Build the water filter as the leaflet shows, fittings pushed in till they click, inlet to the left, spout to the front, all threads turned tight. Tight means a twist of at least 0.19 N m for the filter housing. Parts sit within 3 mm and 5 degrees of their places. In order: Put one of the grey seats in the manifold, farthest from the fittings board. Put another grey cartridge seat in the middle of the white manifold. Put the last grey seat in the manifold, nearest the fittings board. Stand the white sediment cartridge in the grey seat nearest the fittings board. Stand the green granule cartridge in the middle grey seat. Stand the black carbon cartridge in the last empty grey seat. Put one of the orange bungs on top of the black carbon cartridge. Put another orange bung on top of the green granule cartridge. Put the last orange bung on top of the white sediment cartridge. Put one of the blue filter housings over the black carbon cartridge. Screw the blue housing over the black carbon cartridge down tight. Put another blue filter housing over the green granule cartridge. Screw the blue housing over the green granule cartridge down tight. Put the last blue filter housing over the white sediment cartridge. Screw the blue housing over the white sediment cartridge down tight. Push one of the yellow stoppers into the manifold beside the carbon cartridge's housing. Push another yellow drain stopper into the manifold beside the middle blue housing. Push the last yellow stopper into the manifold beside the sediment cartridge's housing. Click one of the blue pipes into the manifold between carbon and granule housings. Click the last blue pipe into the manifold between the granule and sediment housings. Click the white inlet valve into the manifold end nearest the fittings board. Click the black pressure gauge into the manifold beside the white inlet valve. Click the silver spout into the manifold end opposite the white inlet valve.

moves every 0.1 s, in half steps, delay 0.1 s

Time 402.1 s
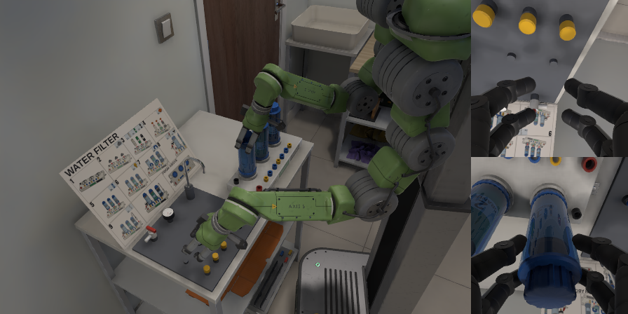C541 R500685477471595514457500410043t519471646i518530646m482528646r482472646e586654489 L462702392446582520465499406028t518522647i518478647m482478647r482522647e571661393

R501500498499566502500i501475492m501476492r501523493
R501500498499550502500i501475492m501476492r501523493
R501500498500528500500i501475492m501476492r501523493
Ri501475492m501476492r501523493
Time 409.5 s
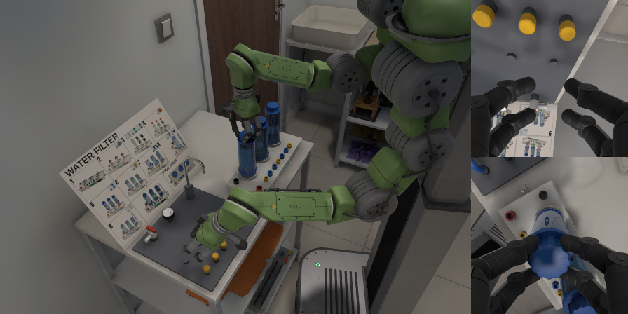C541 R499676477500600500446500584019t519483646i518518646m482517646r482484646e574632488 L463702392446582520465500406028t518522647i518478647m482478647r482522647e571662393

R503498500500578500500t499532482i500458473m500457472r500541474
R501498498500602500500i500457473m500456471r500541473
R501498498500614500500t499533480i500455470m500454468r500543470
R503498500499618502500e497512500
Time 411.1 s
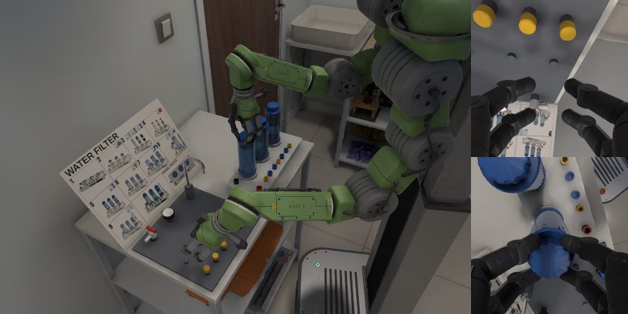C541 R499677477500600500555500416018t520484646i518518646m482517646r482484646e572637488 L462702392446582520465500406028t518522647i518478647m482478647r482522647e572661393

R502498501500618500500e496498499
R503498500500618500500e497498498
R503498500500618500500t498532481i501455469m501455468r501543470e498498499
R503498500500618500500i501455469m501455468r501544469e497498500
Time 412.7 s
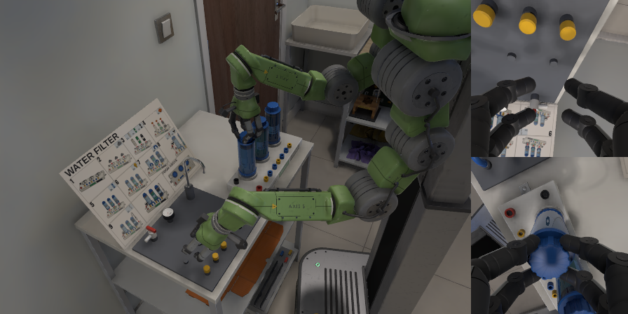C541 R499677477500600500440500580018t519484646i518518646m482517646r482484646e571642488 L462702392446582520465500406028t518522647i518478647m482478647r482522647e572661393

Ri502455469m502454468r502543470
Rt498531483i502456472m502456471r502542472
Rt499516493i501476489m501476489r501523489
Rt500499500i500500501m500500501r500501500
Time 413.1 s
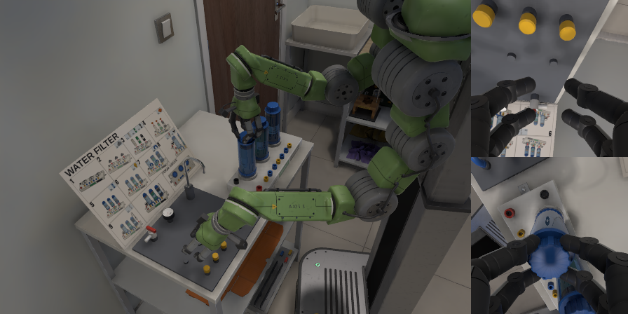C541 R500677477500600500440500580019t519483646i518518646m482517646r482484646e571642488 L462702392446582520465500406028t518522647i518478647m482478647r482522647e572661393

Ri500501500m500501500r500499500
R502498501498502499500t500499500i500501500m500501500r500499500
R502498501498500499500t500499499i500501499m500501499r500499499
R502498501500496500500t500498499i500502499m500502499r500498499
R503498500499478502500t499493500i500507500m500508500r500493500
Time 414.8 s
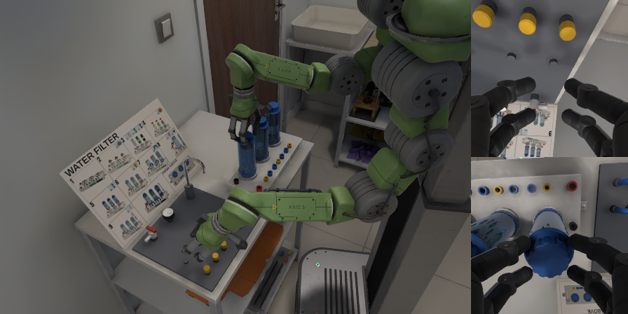C541 R499676477500600499457499410037t518474647i518527647m482527647r482474646e573634488 L463702392446582520465500406028t518522647i518478647m482478647r482522647e571662393

R503500500500380500500
R501498498499382502500e497500500 Le498500499
R503498500499382502500e497502500
R502500501502382501500e496504499
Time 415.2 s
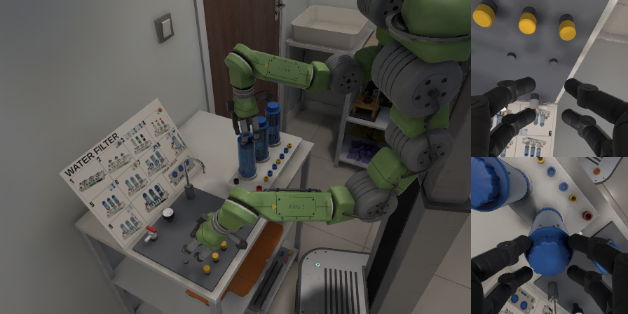C541 R499676476500600498542498409037t518474647i518527647m482526647r482474646e573633488 L462702392446582520465500406028t518522647i518478647m482478647r482522647e571662393

R503498500500380503500e498502499
R503498500499380502500e500500500
R503498500500382500500e498498499
R503498500502382501500e498498499
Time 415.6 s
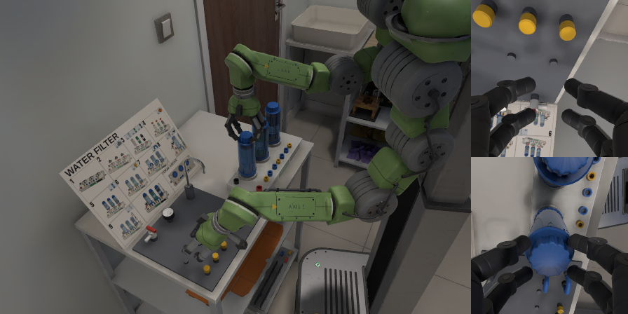C541 R499676476501600499599499486037t518474647i518527647m482526647r482474646e572633488 L463702392446582520465500406028t518522647i518478647m482478647r482522647e571661393

R504500501500382503500e500502500
R503500502499380502500e500504500
R503500502499382502500e500500500
R502498501499382502500e500498500
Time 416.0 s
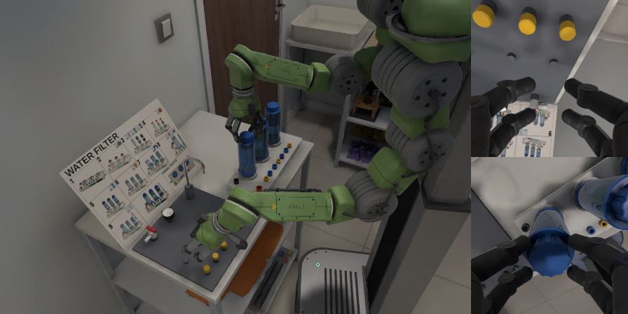C541 R499677476501600499581500558037t518474647i518527647m482526647r482474646e573634488 L463702392446582520465500406028t518522647i518478647m482478647r482522647e571662393

R503498500500382500500e500500500
R503498500500382500500e498500499
R502498501499382502500
R502500501499392502500e503498500 Le500498500
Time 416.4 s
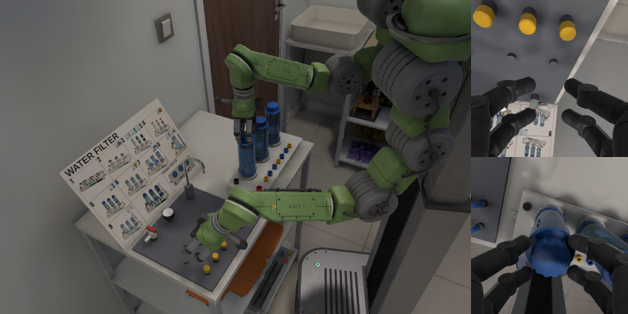C541 R499676476501600500508500600037t518474647i518527647m482526647r482474646e573633488 L463702392446582520465500406028t518522647i518478647m482478647r482522647e571661393

R503500502499412502500
R503498502499444502500
R503498500500476500500
R503500500
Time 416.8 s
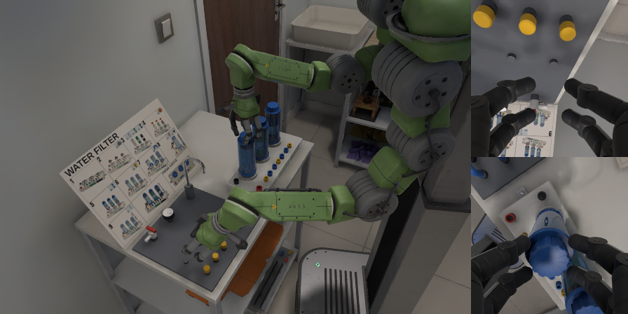C541 R499676477500600499447501585037t518474647i518527647m482526647r482474646e574632488 L463702392446582520465500406028t518522647i518478647m482478647r482522647e572661393

R502500501
hold
hold
Rt500503500i500496500m500497500r500503500
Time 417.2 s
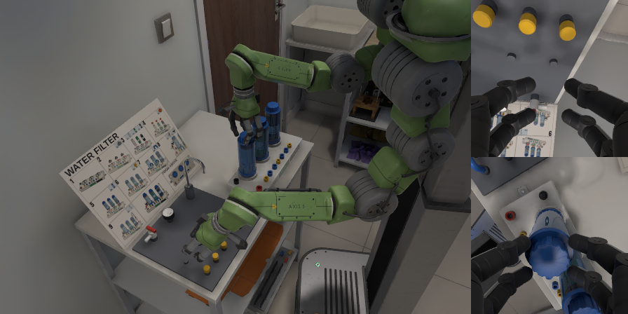C541 R499677477500600500445501583037t518474647i518527647m482526647r482474646e573632488 L462702392446582520465500406028t518522647i518478647m482478647r482522647e572661393

Rt500505500i500494500m500495500r500504500
Rt500505500m500495500r500504500
Rt500505500i500494500m500495500r500504500
Rt500505500i500494500m500495500r500504500
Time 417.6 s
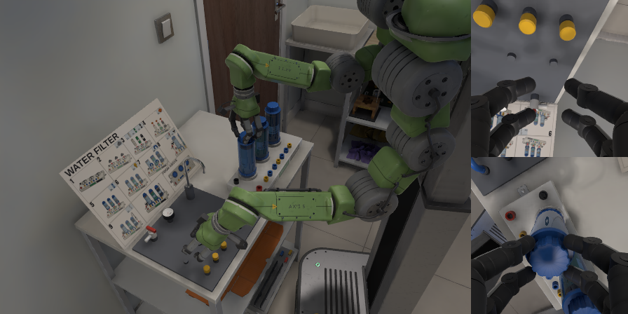C541 R499677477500600500445501583027t518479647i518522647m482522646r482477646e573632488 L463702392446582520465500406028t518522647i518478647m482478647r482522647e572661393

Rt501500500i500498500m500495500r500504500
Rt500499500i500500499m500501500r500504501
Rt500509497i500487495m500489496r500510497
Rt500522491i500470486m500471487r500527488
Rt500527487i500462480m500464481r500534481
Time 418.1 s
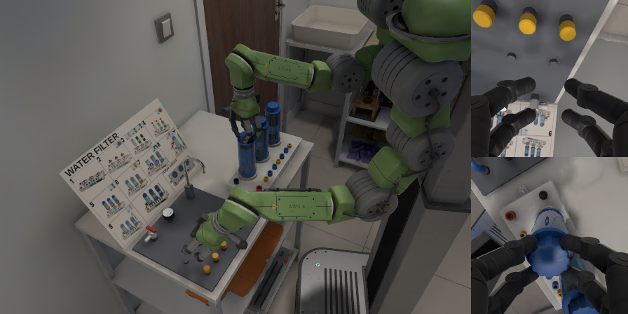C541 R499677477500600500445501583020t519482646i518518646m482518646r482482646e573632488 L463702392446582520465500406028t518522647i518478647m482478647r482522647e572661393

R503498500500506500500i500464481
R503498500500532500500t499527486i500461477m500463478r500536479
R503498500500562500500t499524488i500465481m500467482r500532482
R503498500500590500500
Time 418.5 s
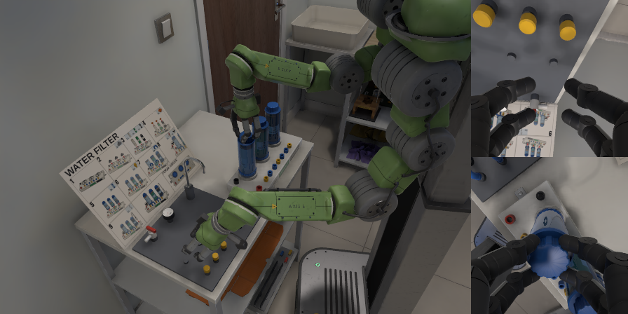C541 R499677477500600500459501591018t520484646i518517646m482516646r482483646e573632488 L462702392446582520465500406028t518522647i518478647m482478647r482522647e572661393

R503498500499608502500t499525487i500463479m500465480r500534480
R503498500499616502500t499528485i500459475m500461476r500538477
R503498500500618500500t499531483i500456471m500458472r500542473e497508498
R503498500500620500500t498532481i500454469m500456470r500544471e498498499
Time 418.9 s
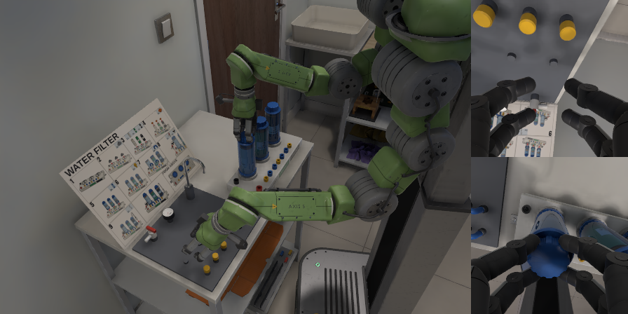C541 R499677477500600500546500589017t520484646i518517646m482516646r482483646e573637488 L463702392446582520465500406028t518522647i518478647m482478647r482522647e572661393

R503498500500618500500i500454468e500498500
R503498500499618502500e500500500
R503498500499618502500e500500500
R503498500500620500500e500500500
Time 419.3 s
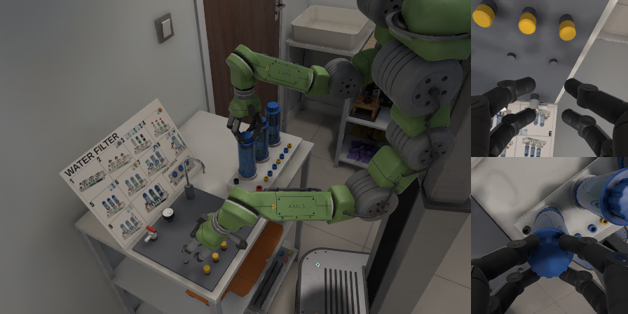C541 R499677477500600500595501532017t520484646i518517646m482516646r482483646e573637488 L462702392446582520465500406028t518522647i518478647m482478647r482522647e572661393

R503498500500618500500e498500499
R503498500502618501500e498500499
R503498500502618501500e498500499
R503498500500618500500e498500499
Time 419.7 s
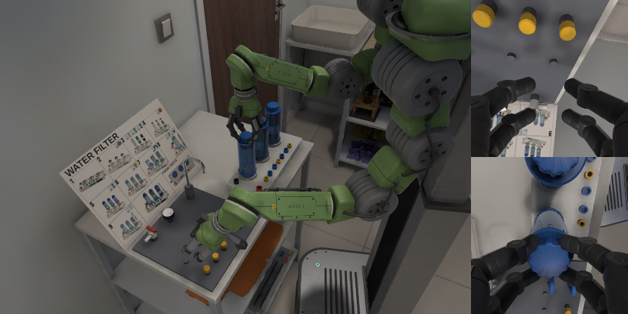C541 R499677476500600501585501448017t520484646i518517646m482516646r482483646e573637488 L462702392446582520465500406028t518522647i518478647m482478647r482522647e572661393

R503498500499620502500e498500499
R503498500500618500500e498498499
R503498500500618500500e497498500
R503498500500620500500e498498499
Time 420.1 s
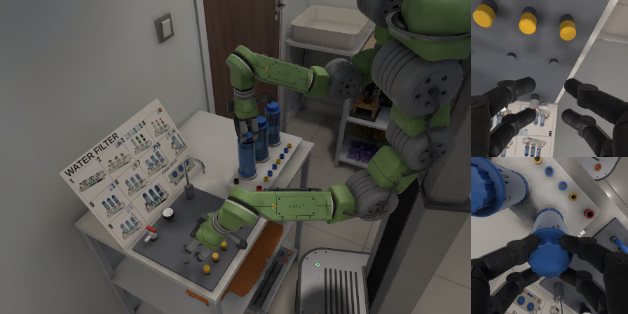C541 R499677477500600500515500401017t520484646i518517646m482516646r482483646e573637488 L462702392446582520465500406028t518522647i518478647m482478647r482522647e572661393

R503498500500620500500e497498498
R503498500500618500500e496498499
R503498500500618500500e496498499
R503498500500620500500e496498499
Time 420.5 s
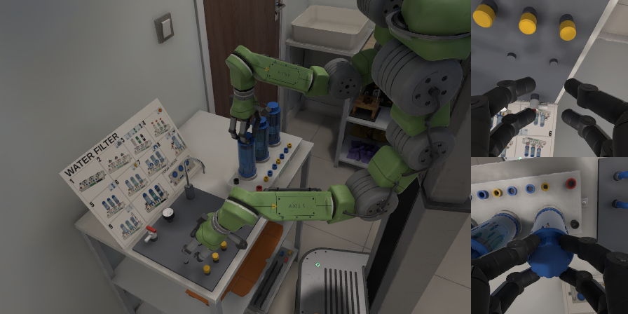C541 R499677477500600500434500425017t520484646i518517646m482516646r482483646e573637488 L462702392446582520465500406028t518522647i518478647m482478647r482522647e572661393

R503498500500618500500e497500500
R503498500500618500500e497500500
R503498500498618499500
R503498500498618499500
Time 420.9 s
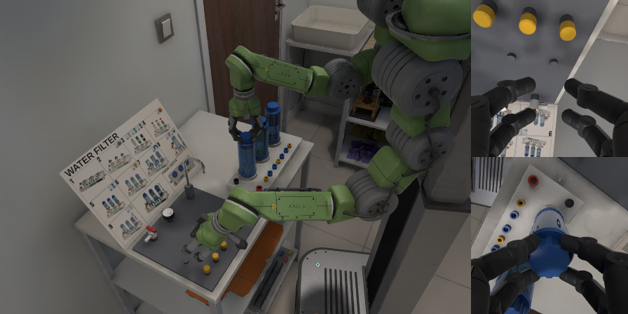C541 R499677477500600501400500503017t520484645i518517646m482516646r482483646e572637488 L463702392446582520465500406028t518522647i518478647m482478647r482522647e572661393

R503498500500614500500e494514501
R503498500500598500500
R503498500500574500500
R503498500499540502500
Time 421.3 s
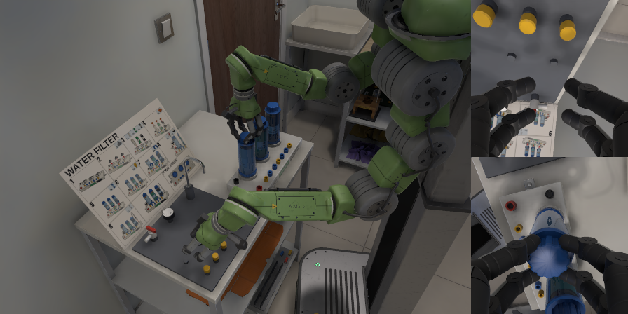C541 R499677477500600500430500572017t520484645i518517646m482516646r482483646e571640488 L463702392446582520465500406028t518522647i518478647m482478647r482522647e572661393

Rt498529484i501457472m501459473r501540475
Rt498524488i501463478m501465480r501534481
Rt498522489i501464480m501467481r501532483
R503498500500500500500t499516493i501474488m501476489r501523490
Rt500505499i500492498m500492498r500507498
Rt500499500i500501500m500501500r500499500
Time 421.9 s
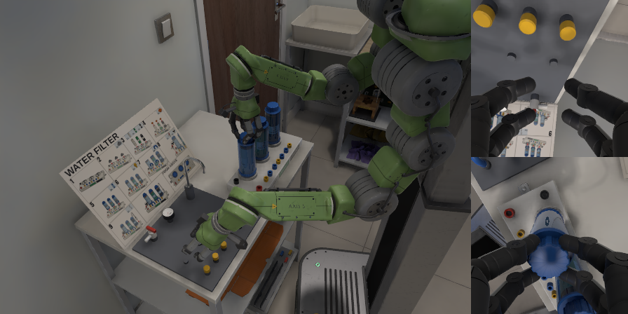C541 R499677477500600500439500579018t520483646i518517646m482517646r482482646e571641488 L462702392446582520465500406028t518522647i518478647m482478647r482522647e572661393

R503498500500502500500i500501500m500501500r500499500
Rt500499499i500501499m500501499r500499499
R503498500500498500500t500498499i500501499m500501499r500498499
R503498500499488502500t499494500i500506500m500506500r500494500
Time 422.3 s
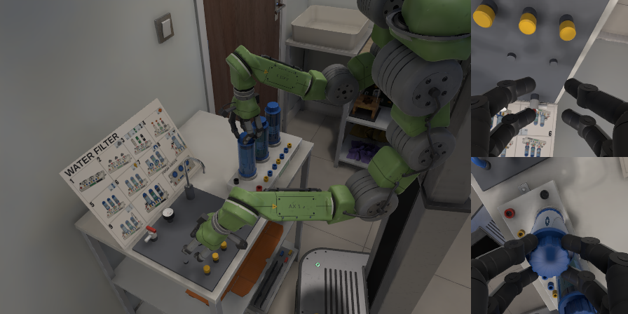C541 R499677477500600500440500580023t520481646i518520646m482520646r482480646e571641488 L463702392446582520465500406028t518522647i518478647m482478647r482522647e572661393

R502498501499466502500t499492500i500507500m500507500r500492500
R502500501500440500500t499495501m500507500r500495501
R503500500500412500500i500502500m500503500r500498501
R503500500500392500500
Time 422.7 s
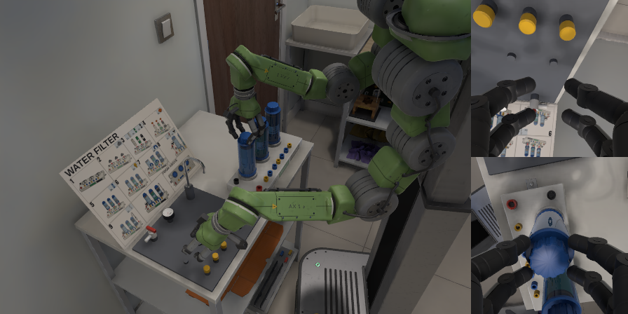C541 R499677477500600500417500556037t519474646i518527646m482527646r482473646e571640488 L463702392446582520465500406028t518522647i518478647m482478647r482522647e572661393

R502498501500384500500m500499500
R502498501500382500500e504470501 Le500502500
R502498501500382500500
R503500500500382500500
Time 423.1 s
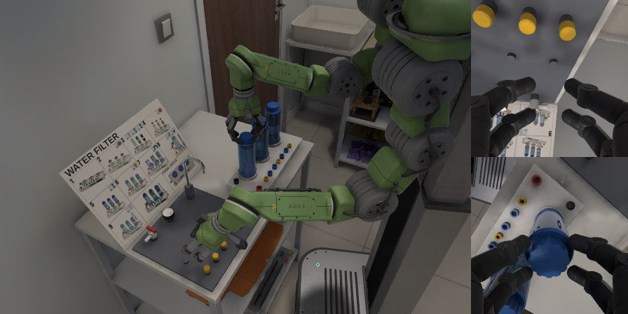C541 R499677477500600500407500464037t519474646i518527646m482526646r482473647e573634488 L463702392446582520465500406028t518522647i518478647m482478647r482522647e572661393

R503500500500382500500e498494499
R503498500500382500500e496504499
R503498500500382500500
R503498500500382500500e498498499 Le498498499
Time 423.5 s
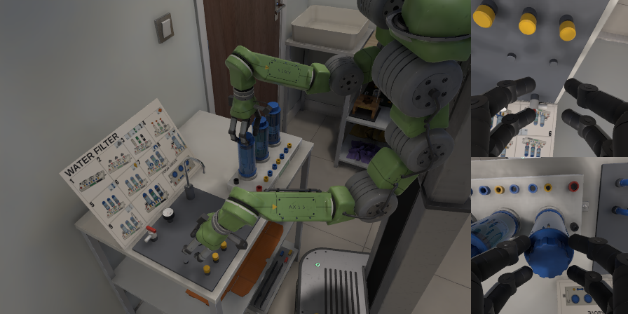C541 R499677476500600500458500409037t519474646i518527646m482526646r482473647e573634488 L463702392446582520465500406028t518522647i518478647m482478647r482522647e571662393

R503498500500382500500e497502500
R503500500500382500500e497504500
R503500500500380500500e497500500
R502498501500382500500e500500500
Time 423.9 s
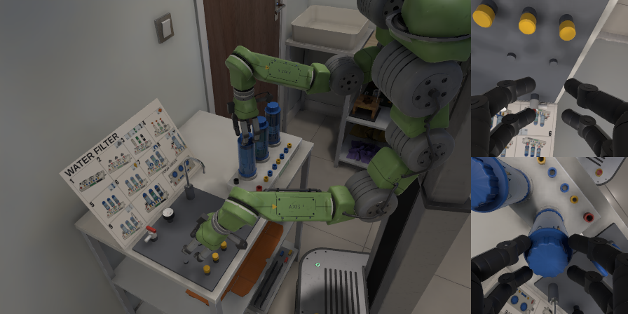C541 R499677476501600500543500410037t519474646i518527646m482526646r482473647e573634488 L463702392446582520465500406028t518522647i518478647m482478647r482522647e571662393

R502498501500382500500e500500500
R503498502500382500500e500500500
R504500501498382499500e500500500
R504500501500382500500e500502500
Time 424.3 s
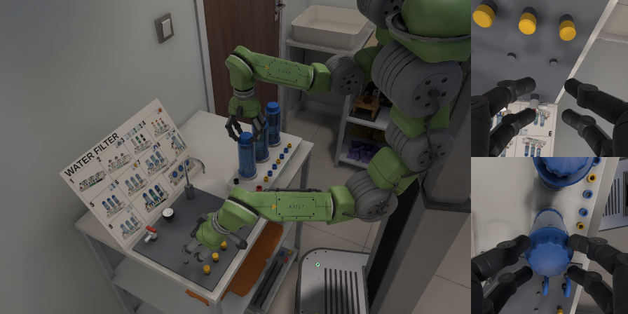C541 R499677476501600501597500475037t519474646i518527646m482526646r482473647e573634488 L462702392446582520465500406028t518522647i518478647m482478647r482522647e571662393

R502498501499382502500e500504500
R502498501499382502500e500500500
R502498501500382500500e500498500
R504500501500380500500e500500500
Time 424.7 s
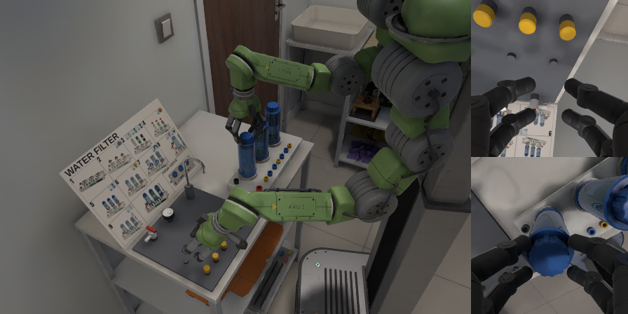C541 R500677476500600500581500558037t519474646i518527646m482526646r482473647e573634488 L462702392446582520465500406028t518522647i518478647m482478647r482522647e571662393

R502500501500382500500e500500500
R502498501499382502500e499500502
R502498501499382502500e499498502
R502500501500386500500
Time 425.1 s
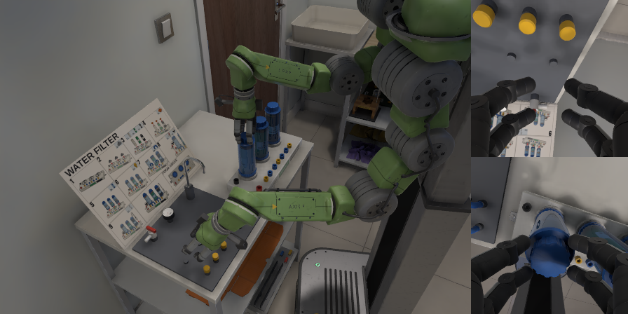C541 R499677476500600500507500600037t519474646i518527646m482526646r482473647e573634488 L463702392446582520465500406028t518522647i518478647m482478647r482522647e571662393

R502500501500404500500e497498500 Le500496500
R503498500500426500500
R502498501500458500500
hold
